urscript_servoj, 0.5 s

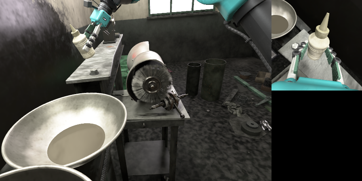R joints 58 45 88 42 87 -96, 787 -653 1077, 60 31 -74, 55 -83 10, 59. Camera 559 63 1206, 2 -89 -46, -100 1 -7
servoj([1.0199, 0.7824, 1.5379, 0.7354, 1.5187, -1.6691])
rq_move(126)

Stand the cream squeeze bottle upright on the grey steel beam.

servoj([1.1360, 0.9712, 1.5441, 1.0351, 1.6064, -1.6195])
rq_move(131)
